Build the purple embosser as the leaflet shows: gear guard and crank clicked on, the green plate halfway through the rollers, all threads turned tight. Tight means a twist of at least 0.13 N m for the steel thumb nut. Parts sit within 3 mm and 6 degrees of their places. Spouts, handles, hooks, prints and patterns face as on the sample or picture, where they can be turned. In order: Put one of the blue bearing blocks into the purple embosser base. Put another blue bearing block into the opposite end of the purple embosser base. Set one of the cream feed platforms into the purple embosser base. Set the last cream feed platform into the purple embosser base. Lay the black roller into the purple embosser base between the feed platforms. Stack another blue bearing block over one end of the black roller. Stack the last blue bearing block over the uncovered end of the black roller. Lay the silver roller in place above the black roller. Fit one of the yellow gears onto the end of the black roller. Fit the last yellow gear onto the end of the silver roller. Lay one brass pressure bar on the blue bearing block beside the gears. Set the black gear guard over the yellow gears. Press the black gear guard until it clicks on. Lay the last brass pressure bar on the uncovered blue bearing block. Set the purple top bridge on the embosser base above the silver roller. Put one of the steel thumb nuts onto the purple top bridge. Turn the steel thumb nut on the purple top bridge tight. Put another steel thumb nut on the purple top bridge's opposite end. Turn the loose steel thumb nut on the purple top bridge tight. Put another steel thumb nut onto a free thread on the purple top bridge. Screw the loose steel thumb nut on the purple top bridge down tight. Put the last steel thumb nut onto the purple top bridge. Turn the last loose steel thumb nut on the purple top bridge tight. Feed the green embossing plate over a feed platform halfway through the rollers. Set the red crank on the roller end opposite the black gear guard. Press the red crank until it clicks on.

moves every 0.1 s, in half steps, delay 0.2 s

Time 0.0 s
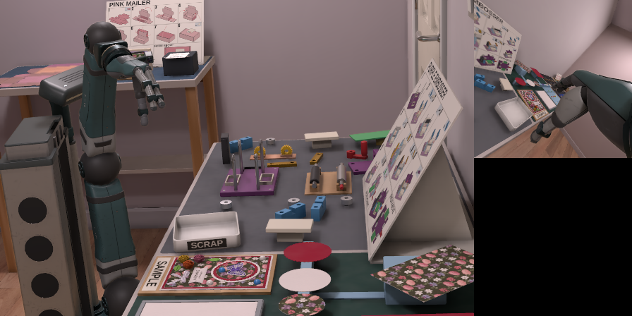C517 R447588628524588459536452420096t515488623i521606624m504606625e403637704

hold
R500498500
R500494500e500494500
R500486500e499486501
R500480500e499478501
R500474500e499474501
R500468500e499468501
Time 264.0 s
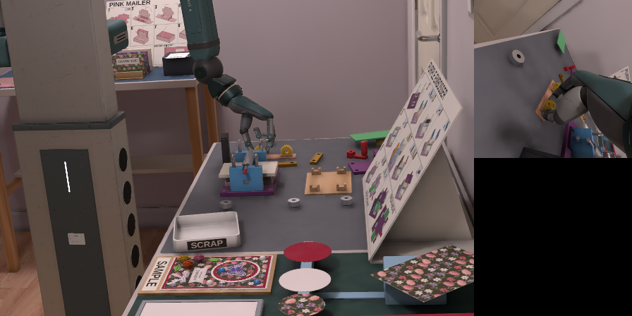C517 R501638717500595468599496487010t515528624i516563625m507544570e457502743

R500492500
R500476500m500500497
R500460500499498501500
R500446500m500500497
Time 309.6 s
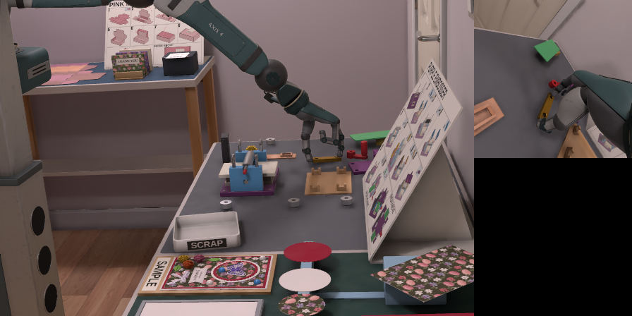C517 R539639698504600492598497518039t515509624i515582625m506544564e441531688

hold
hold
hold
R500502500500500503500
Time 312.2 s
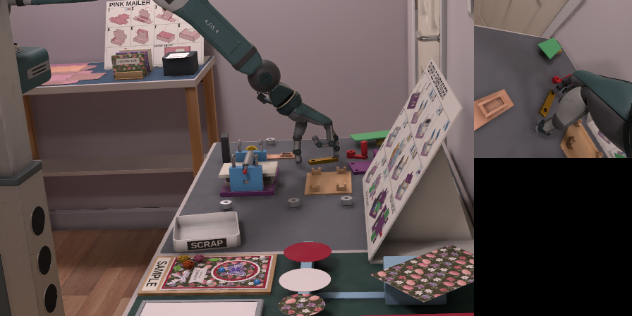C517 R533639697503600492598499518052t515501624i515593625m506543574e441525688

R511488503i500502501
R520490505i500504500
R523494505
R521496504
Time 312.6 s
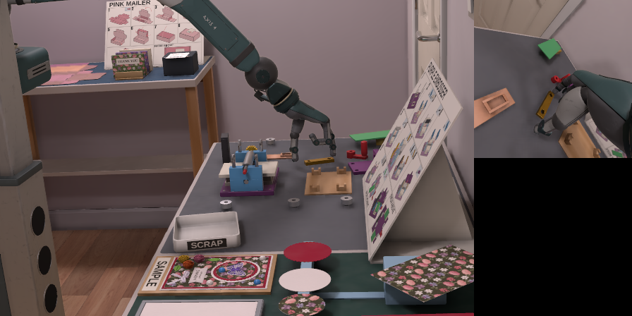C517 R533637697502600491598499518054t515499624i515593626m506543574e441524688

R513498501
hold
hold
hold
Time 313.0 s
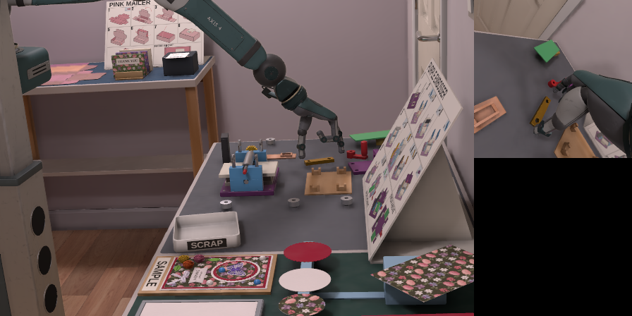C517 R537636697502600492598500518056t515498624i515595626m506543574e441527688

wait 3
R494506500503502500500t500503500i500498500
R490512499504504501500t500507501i500494501m500500498
R491518497503504500500t500502500i500498500m500500499
R496520499t500499500i500501500m500501500
Rm500500501
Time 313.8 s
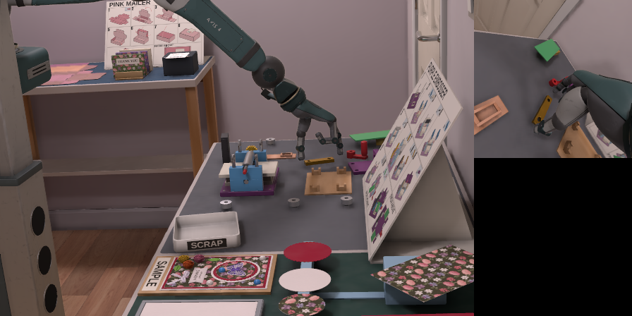C517 R536638697501600493599500516052t515501625i515593626m506543574e441527688

R500504500
hold
hold
Rt500504500i500497500
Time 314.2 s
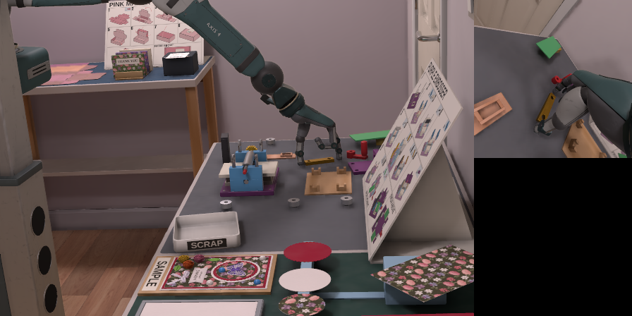C517 R536640697502600493599499516053t515500625i515594626m506543574e441529688

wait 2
Rt500504500i500497500
Rt500504500i500497500
hold
Rt500504500i500497500
Rt500504500i500497500
Rt500501500
Rt500503500i500499500
Rt500507500i500495500m500500497
Rt500508500i500494500
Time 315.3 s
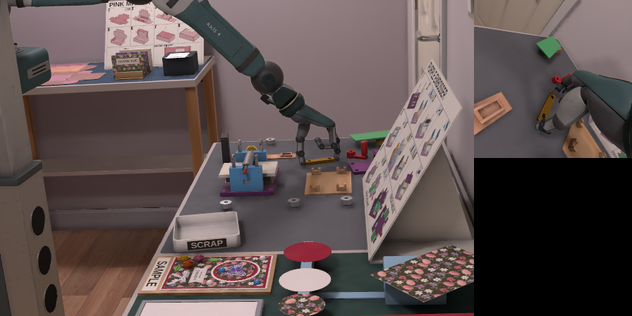C517 R536640697502600493599499516046t515504624i516588626m506543574e441529688

Rt500509500i500493500m500500497
Ri500492500m500500497
Rm500500497
Rt501509500m500500497
Rm500500497
hold
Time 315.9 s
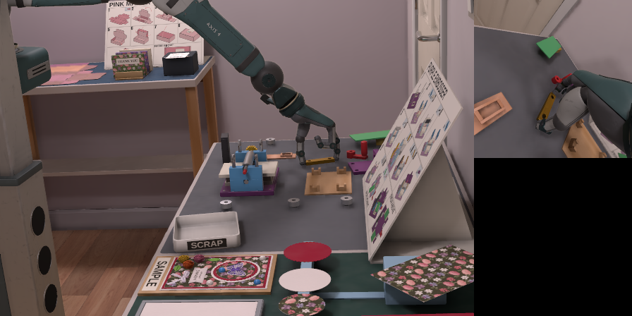C517 R536640697502600493599499516044t515505624i515587626m506543570e441529688

R500500500m500500497
R500498500
R500492500m500500497
R500488500
R500486500
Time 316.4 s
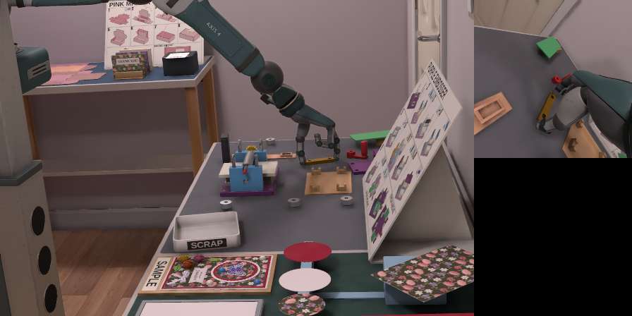C517 R536640697502600493599499516044t515506624i515587626m506544565e441529688

R501486501t500509500m500501499
hold
hold
hold
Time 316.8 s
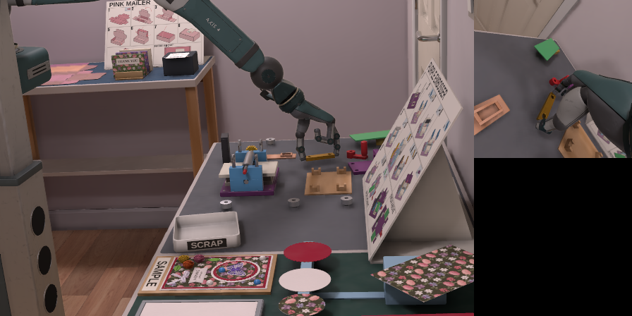C517 R536637697502600493599499516044t515506624i515587626m506544563e441526688

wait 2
R500484500
R500464500
R499438499
R499420499
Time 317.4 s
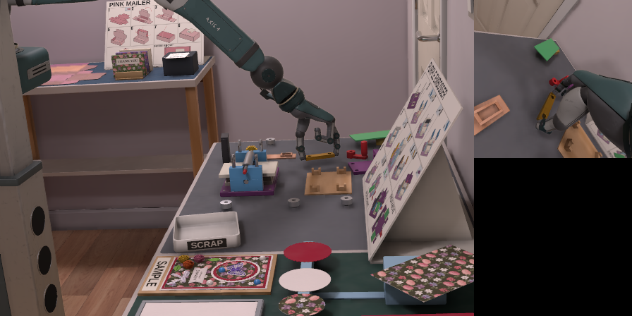C517 R536636697502600493599499516044t515506624i515587626m506544563e441525688

R497414497
R493420493
R481442482500504503500
R465464470501506501500
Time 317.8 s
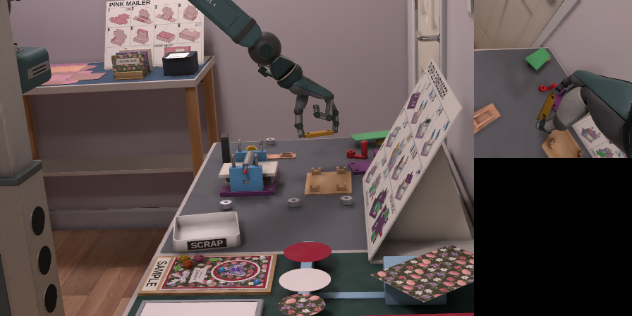C517 R535621697502600493599499516044t515506624i515587626m506544563e438512688

R446482455501508501500
R432494441500510500500
R425500434500512500500
R423500433501514501500
